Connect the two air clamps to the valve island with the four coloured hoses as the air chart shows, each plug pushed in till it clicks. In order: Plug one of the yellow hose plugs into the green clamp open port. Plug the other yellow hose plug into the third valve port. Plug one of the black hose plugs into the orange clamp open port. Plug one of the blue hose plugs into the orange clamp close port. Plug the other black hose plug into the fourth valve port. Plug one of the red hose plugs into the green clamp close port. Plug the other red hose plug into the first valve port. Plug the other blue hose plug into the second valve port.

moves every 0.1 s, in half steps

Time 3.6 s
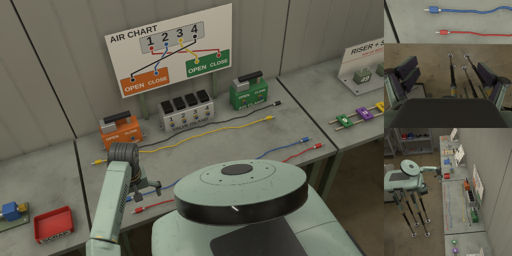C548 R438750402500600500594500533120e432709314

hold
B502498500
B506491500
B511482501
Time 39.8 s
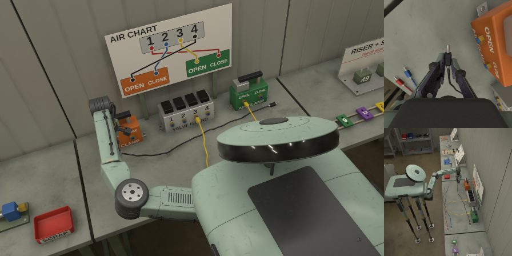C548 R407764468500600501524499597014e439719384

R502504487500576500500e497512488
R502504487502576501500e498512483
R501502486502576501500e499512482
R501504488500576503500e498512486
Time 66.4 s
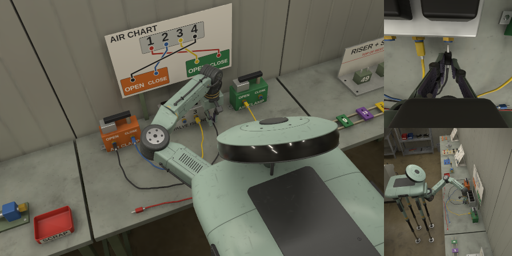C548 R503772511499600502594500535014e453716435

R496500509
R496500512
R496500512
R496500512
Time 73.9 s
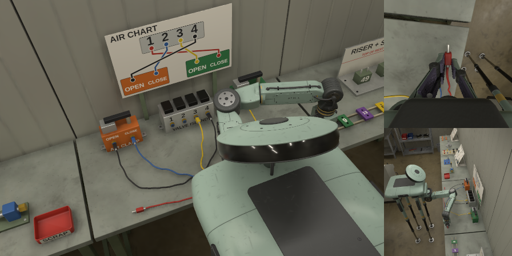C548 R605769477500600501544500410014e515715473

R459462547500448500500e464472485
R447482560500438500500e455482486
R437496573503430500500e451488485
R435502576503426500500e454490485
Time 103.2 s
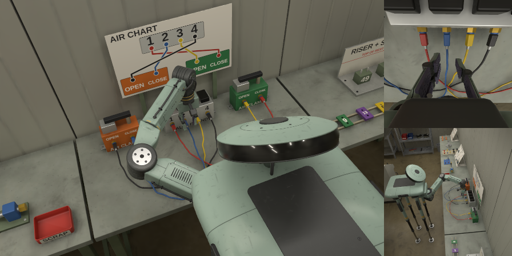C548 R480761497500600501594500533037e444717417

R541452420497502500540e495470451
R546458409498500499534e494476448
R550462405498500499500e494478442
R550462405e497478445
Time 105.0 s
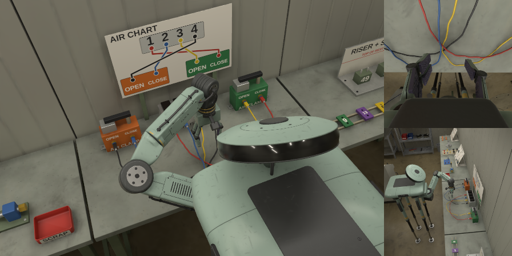C548 R497746464500600500594500533075e443707395

done
